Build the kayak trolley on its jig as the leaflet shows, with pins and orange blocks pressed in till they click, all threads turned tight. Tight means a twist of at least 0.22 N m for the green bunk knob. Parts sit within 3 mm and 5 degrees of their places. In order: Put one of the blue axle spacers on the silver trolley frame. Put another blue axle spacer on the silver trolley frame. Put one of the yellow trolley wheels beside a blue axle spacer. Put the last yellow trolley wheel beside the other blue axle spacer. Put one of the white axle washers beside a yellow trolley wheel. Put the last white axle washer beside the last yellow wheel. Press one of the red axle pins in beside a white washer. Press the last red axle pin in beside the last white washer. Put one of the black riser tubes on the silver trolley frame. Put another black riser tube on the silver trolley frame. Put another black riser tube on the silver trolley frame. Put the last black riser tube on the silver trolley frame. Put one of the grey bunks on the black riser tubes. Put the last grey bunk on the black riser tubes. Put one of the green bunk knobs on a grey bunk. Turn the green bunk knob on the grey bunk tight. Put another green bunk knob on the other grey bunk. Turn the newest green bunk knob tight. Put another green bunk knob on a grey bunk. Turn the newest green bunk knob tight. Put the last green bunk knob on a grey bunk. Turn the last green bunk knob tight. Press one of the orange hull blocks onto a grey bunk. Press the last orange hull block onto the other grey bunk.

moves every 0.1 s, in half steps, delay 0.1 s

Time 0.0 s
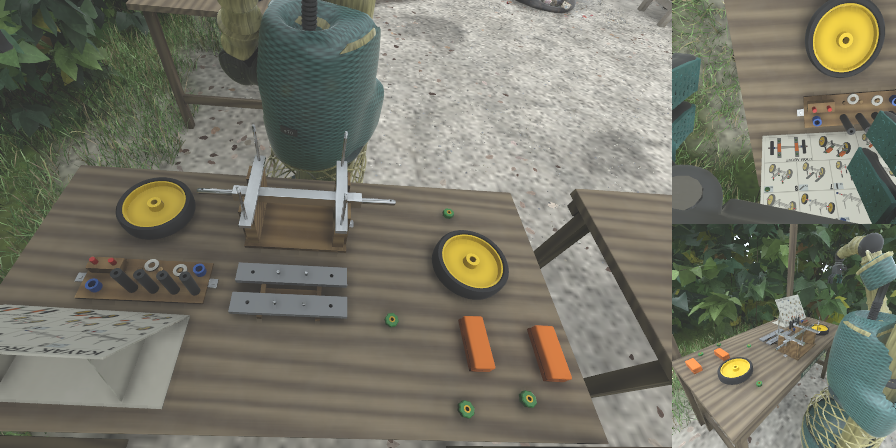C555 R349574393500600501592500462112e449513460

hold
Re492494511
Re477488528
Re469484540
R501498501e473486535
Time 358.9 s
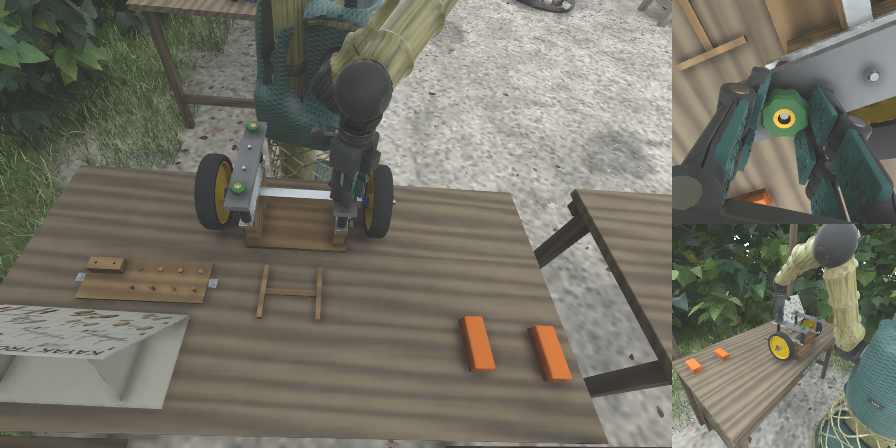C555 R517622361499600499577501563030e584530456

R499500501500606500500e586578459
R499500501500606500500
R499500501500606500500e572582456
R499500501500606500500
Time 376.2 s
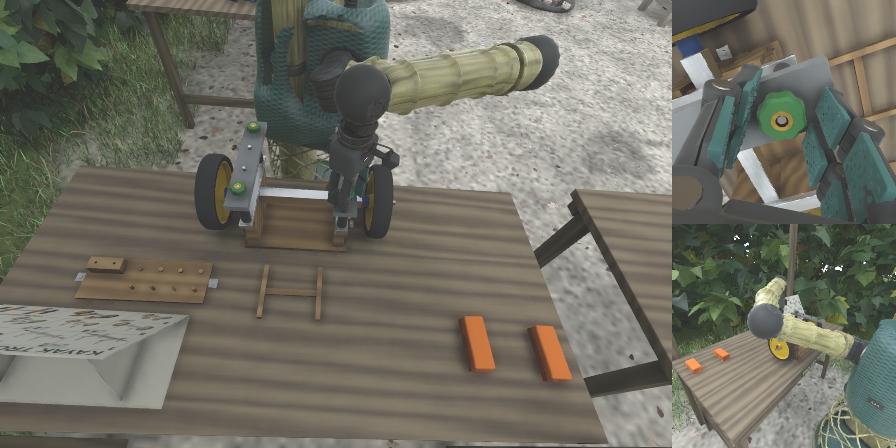C555 R517622362499600500455500411044e615574430

R500498500500394503500e469420548
R500498503500396500500e466424545
R501498501500396500500
R500498500500396500500e452420545
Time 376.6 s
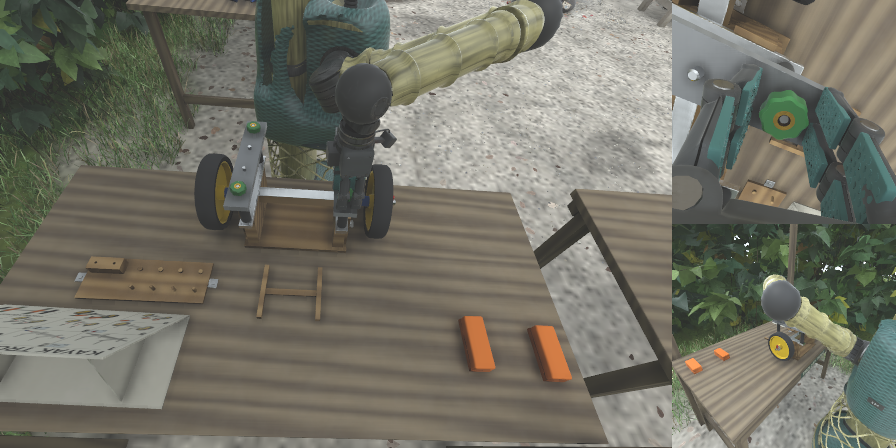C555 R517623361499600500533500405044e607556441

R499498501500394500500
R500498503500394503500e442424544
R501498501499396501500
R501498501500396500500e428426541
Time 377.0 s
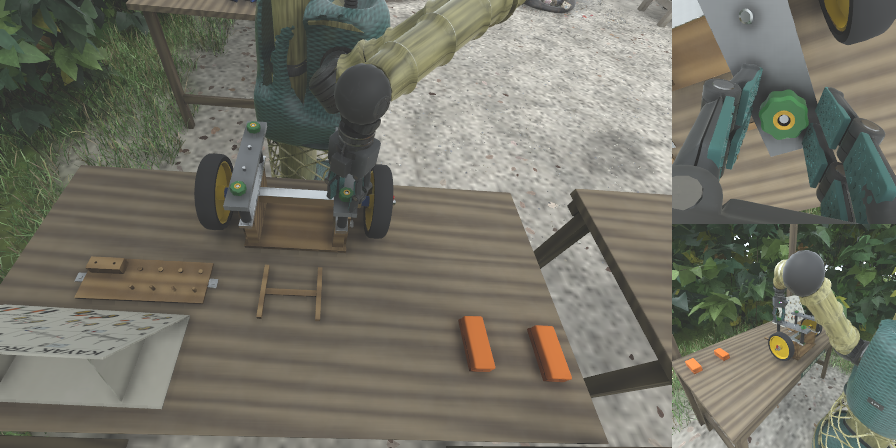C555 R516622361498600500591501458044e594539451

R499498501500394500500
R500498500500394500500e415432537
R501498501500396500500
R501498501500396500500e404438531
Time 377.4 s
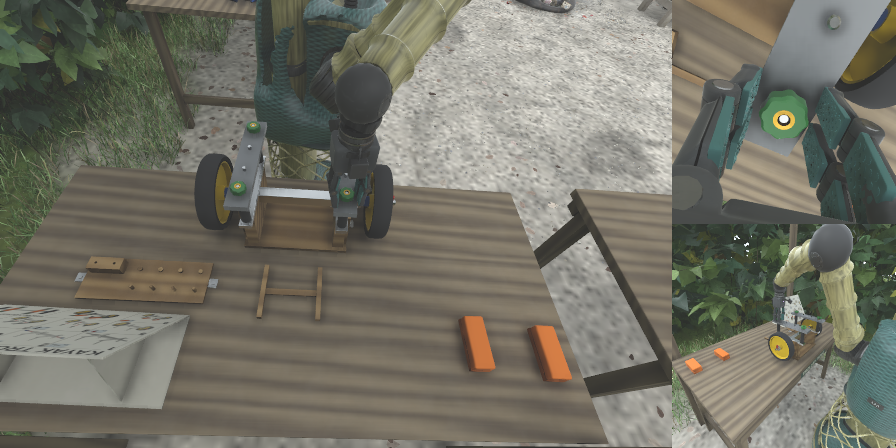C555 R517622361499600500594501535044e575524459

R499498501500396500500
R499498501500396500500e391448524
R499500501500396500500
R500500500499396501500e384460517
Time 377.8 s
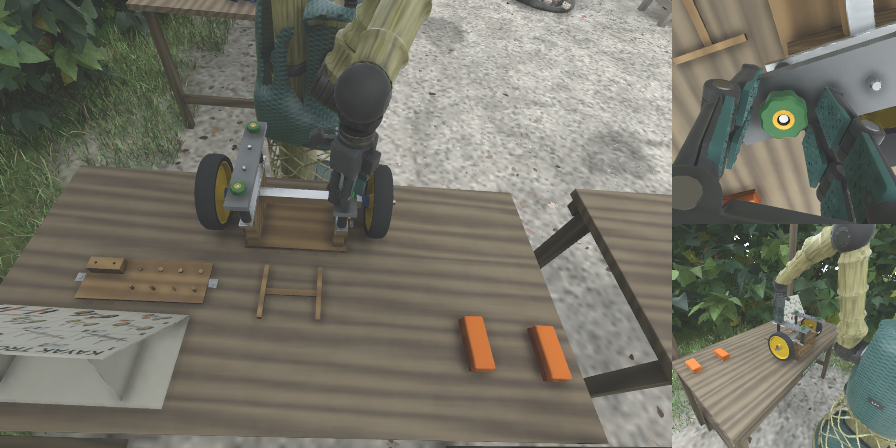C555 R517622361499600500540500591044e551512464

R499498501500396500500
R500498503500398500500e412480509
R500498500500400500500e463494503
R504500501500414500500e493500501
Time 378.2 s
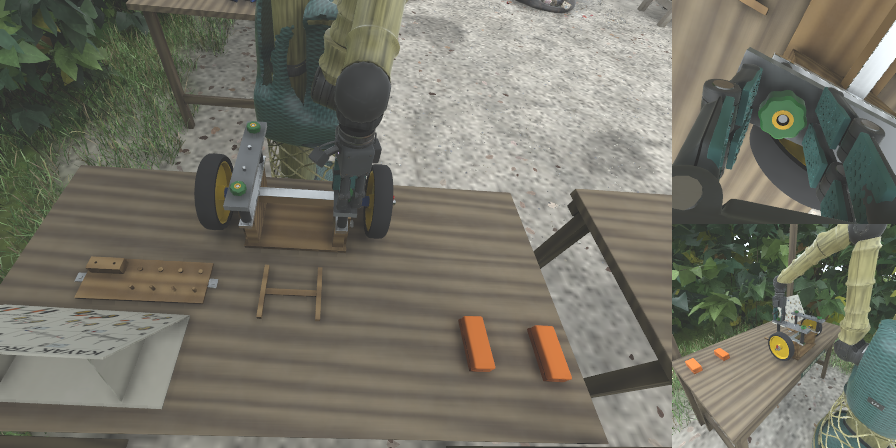C555 R516622361499600499464500593044e534507466

R501500501500434500478e504500499
R499500501500484500500
R500500500500538500500e561514496
R503500500500578500500
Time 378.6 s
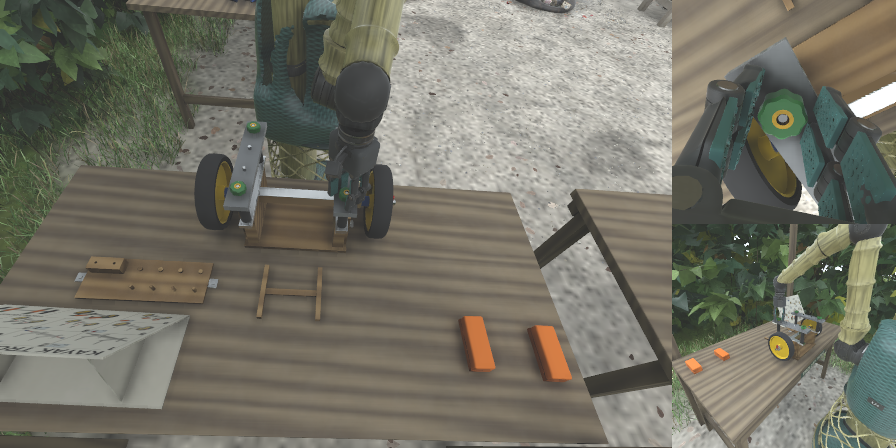C555 R516622361499600500438500579030e539509466

R501500501500600500500e620536487
R501500501500610500500
R501500501499612501500e629554476
R500500500499612501490e627564472
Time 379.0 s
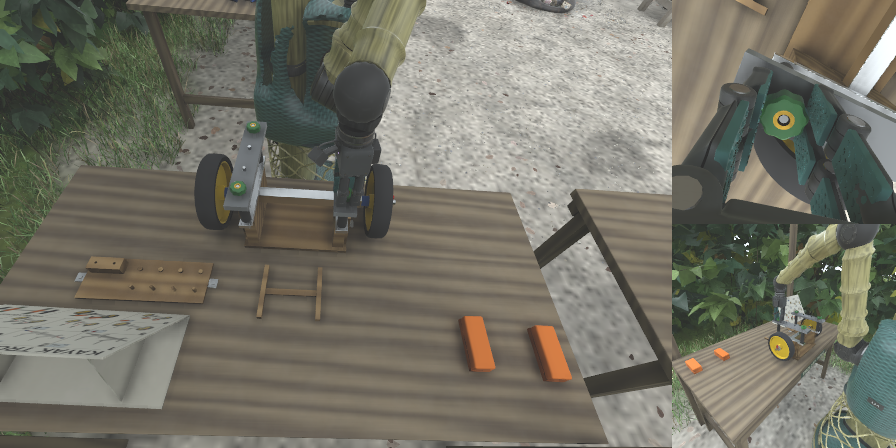C555 R516622362500600500517500598030e564517462

R500500500500612500500
R500500500500612500500e609574465
R500502500500612500500
R501502499501612501500e595582456
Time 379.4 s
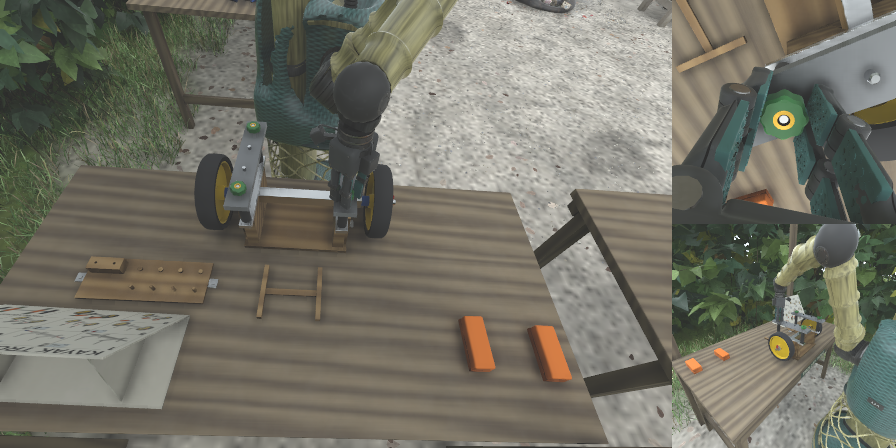C555 R516622362500600499585501553030e587532455

R500502500501612501500e592588453
R500502500500612500500e581588453
R500502500500612500500e569588450
R499502499500612500500e562590449
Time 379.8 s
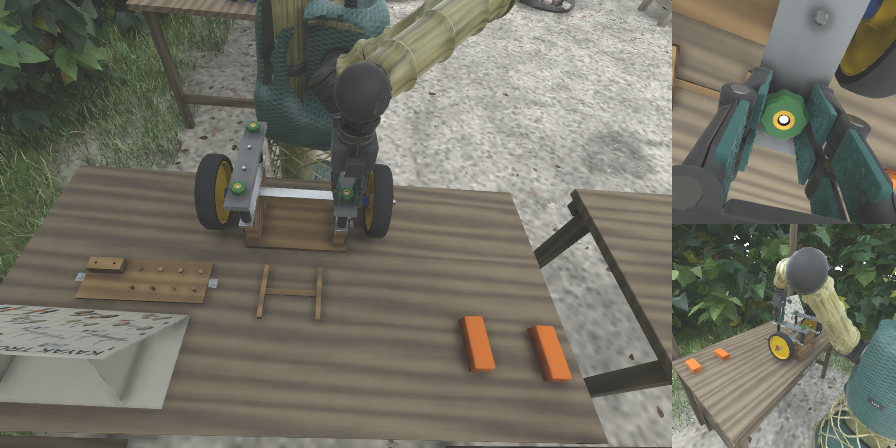C555 R517622362499600499599501483030e604550444

R499502499500612500500e554590449
R499502499500612500500e548590449
R499502499500612500500e541590448
R499502499500612500500e535590448
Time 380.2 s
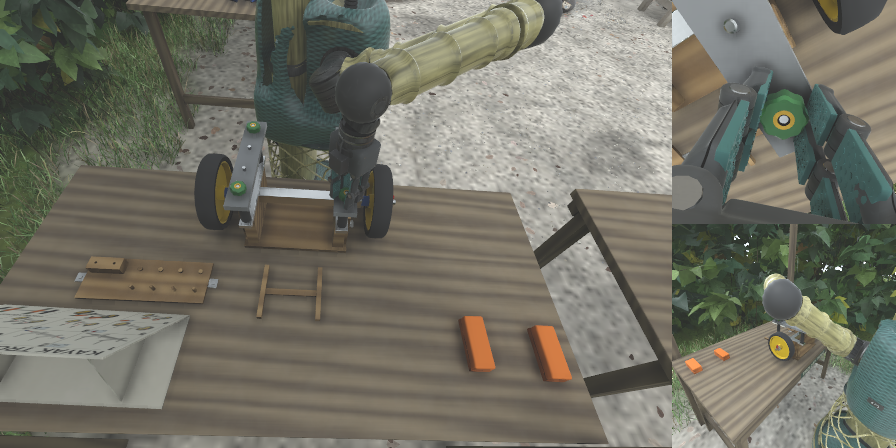C555 R517622362499600500554500416030e614569434

R499502499500612500500e530590448
R499502499500612500500e524590448
R499502499500612500500e517588449
R499502499499612501500e510586450
